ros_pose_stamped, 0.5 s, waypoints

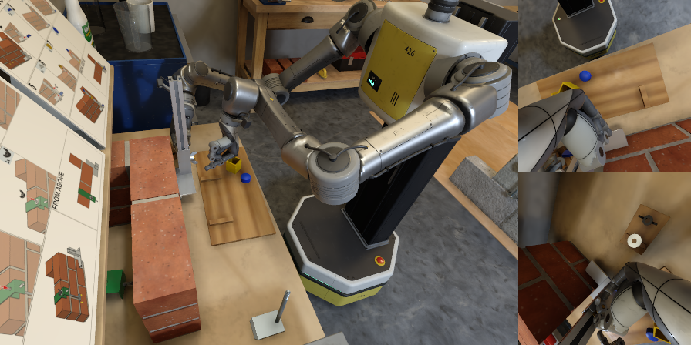R 729 -104 137, 3 100 -1, 28 -1 -96, 17, tips 15 28 134, 16 75 135, 7 46 78, -11 43 71. L 667 6 126, 79 24 -56, 53 18 83, 0, tips 23 -48 87, 19 -51 134, 6 -47 81, -11 -43 71. Base. Camera 774 637 732, -28 -66 -70, -95 31 9
right_pose: {position: {x: 0.7290, y: -0.1043, z: 0.1371}, orientation: {x: -0.704, y: -0.093, z: -0.110, w: 0.696}}
right_gripper: {position: 0.0167}
right_thumb: {thumb_x: 0.0148, thumb_y: 0.0276, thumb_z: 0.1343}
right_index: {index_x: 0.0163, index_y: 0.0746, index_z: 0.1351}
right_middle: {middle_x: 0.0069, middle_y: 0.0465, middle_z: 0.0781}
right_ring: {ring_x: -0.0108, ring_y: 0.0433, ring_z: 0.0705}
left_pose: {position: {x: 0.6665, y: 0.0065, z: 0.1259}, orientation: {x: 0.518, y: 0.714, z: 0.375, w: 0.283}}
left_gripper: {position: 0.0000}
left_thumb: {thumb_x: 0.0225, thumb_y: -0.0478, thumb_z: 0.0865}
left_index: {index_x: 0.0191, index_y: -0.0514, index_z: 0.1345}
left_middle: {middle_x: 0.0062, middle_y: -0.0472, middle_z: 0.0806}
left_ring: {ring_x: -0.0108, ring_y: -0.0432, ring_z: 0.0714}
base: {forward: 0.0000, left: 0.0000, turn_left: 0.000}

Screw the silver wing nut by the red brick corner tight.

right_pose: {position: {x: 0.7296, y: -0.1309, z: 0.1458}, orientation: {x: -0.746, y: -0.091, z: -0.150, w: 0.642}}
right_gripper: {position: 0.0169}
right_thumb: {thumb_x: 0.0147, thumb_y: 0.0280, thumb_z: 0.1343}
right_index: {index_x: 0.0160, index_y: 0.0746, index_z: 0.1353}
right_middle: {middle_x: 0.0071, middle_y: 0.0465, middle_z: 0.0805}
right_ring: {ring_x: -0.0108, ring_y: 0.0434, ring_z: 0.0711}
left_pose: {position: {x: 0.6666, y: 0.0061, z: 0.1259}, orientation: {x: 0.518, y: 0.714, z: 0.376, w: 0.284}}
left_thumb: {thumb_x: 0.0228, thumb_y: -0.0472, thumb_z: 0.0871}
left_index: {index_x: 0.0186, index_y: -0.0524, index_z: 0.1343}
left_middle: {middle_x: 0.0059, middle_y: -0.0472, middle_z: 0.0806}
left_ring: {ring_x: -0.0108, ring_y: -0.0432, ring_z: 0.0713}
base: {forward: 0.0000, left: -0.0001, turn_left: 0.000}
